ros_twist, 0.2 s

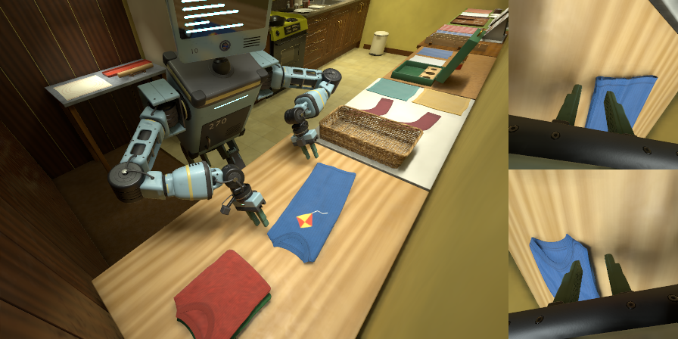R 548 -176 46, 49 16 -86, -82 -25 -52, 34. L 421 249 45, 49 14 -86, 82 25 51, 34. Base. Camera 943 -495 766, -59 45 -67, 63 77 -4

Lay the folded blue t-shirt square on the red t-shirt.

right_twist: {linear: {x: -0.021, y: -0.004, z: 0.095}, angular: {x: -0.13, y: 0.42, z: -0.02}}
right_gripper: {position: 0.036}
left_twist: {linear: {x: -0.023, y: -0.006, z: 0.096}, angular: {x: -0.12, y: 0.41, z: 0.02}}
left_gripper: {position: 0.036}
cmd_vel: {linear: {x: 0.000, y: 0.000}, angular: {z: 0.00}}
